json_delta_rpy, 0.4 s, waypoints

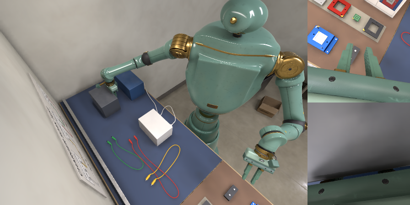R 149 -694 865, 3 -2 -100, -48 -88 0, 50. L 483 207 1016, 64 -11 -76, -17 -99 1, 24. Base. Camera 798 -79 1778, -58 -25 -77, -36 93 -3

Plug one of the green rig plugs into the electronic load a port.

{"right": {"position": {"x": 17.4, "y": -8.5, "z": 3.6}, "rotation": {"roll": -0.9, "pitch": -1.8, "yaw": -0.9}}, "left": {"position": {"x": 2.6, "y": -1.7, "z": -1.4}, "rotation": {"roll": 0.1, "pitch": 0.2, "yaw": 0.0}}}
